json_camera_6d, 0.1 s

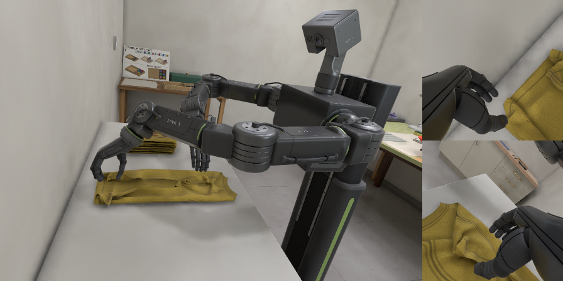R -34 80 842, -10 96 27, 35 29 -89, 51, tips 12 8 105, 18 71 105, 3 71 105, -11 71 102, -24 74 92. L -280 98 705, -11 97 23, 96 5 28, 30, tips 12 -18 104, 18 -61 105, 3 -61 105, -11 -61 102, -23 -62 92. Base. Camera 472, 15 -92 -37
{"right": {"position": [-0.034, 0.080, 0.842], "rotation": [0.930, -0.001, 0.368, 0.353, 0.287, -0.891], "gripper": 0.051, "thumb": [0.012, 0.008, 0.105], "index": [0.018, 0.071, 0.105], "middle": [0.003, 0.071, 0.105], "ring": [-0.011, 0.071, 0.102], "little": [-0.024, 0.074, 0.092]}, "left": {"position": [-0.280, 0.098, 0.705], "rotation": [-0.259, -0.249, 0.933, 0.959, 0.046, 0.278], "gripper": 0.030, "thumb": [0.012, -0.018, 0.104], "index": [0.018, -0.061, 0.105], "middle": [0.003, -0.061, 0.105], "ring": [-0.011, -0.061, 0.102], "little": [-0.023, -0.062, 0.092]}, "base": [0.000, 0.000, 0.000]}

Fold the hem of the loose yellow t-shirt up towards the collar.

{"right": {"position": [-0.031, 0.071, 0.838], "rotation": [0.951, 0.028, 0.308, 0.273, 0.394, -0.878], "gripper": 0.059, "thumb": [0.012, 0.003, 0.105], "index": [0.018, 0.076, 0.105], "middle": [0.003, 0.075, 0.105], "ring": [-0.011, 0.076, 0.102], "little": [-0.024, 0.077, 0.091]}, "left": {"position": [-0.273, 0.089, 0.697], "rotation": [-0.239, -0.390, 0.889, 0.960, 0.043, 0.277], "gripper": 0.030, "thumb": [0.012, -0.018, 0.104], "index": [0.018, -0.061, 0.105], "middle": [0.003, -0.061, 0.105], "ring": [-0.011, -0.061, 0.102], "little": [-0.023, -0.063, 0.092]}, "base": [0.000, 0.000, 0.000]}
